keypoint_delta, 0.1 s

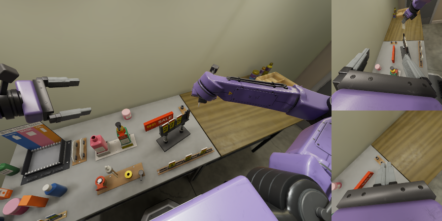R 171 426 457, 16 76 63, 97 0 -25, 4. L -260 276 287, 65 44 62, 47 41 -78, 94. Base. Camera 1555, 0 76 64, 100 0 0

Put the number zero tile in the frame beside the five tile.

R462493499541500491528500484 L500500500499500500499500500 B500500500
